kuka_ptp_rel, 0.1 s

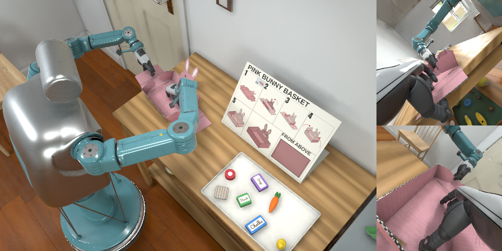R joints 106 28 -103 86 117 -47 -45, 553 -36 13, 1 1 -100, 1 100 1, 68, tips 16 -11 122, 15 101 125, 6 44 75. L joints 71 48 -59 78 129 -69 -80, 555 176 15, -1 -45 -89, 1 89 -45, 29, tips 16 -17 107, 16 -78 108, 6 -44 74. Torso joints 156. Base. Camera 109 -930 1268, 27 49 -83, 80 -59 -8

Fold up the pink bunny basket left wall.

R: GRIP(53.4)
L: PTP_REL {A1 1.04, A2 0.10, A3 0.35, A4 1.02, A5 -0.25, A6 -0.16, A7 1.91}
L: GRIP(28.8)
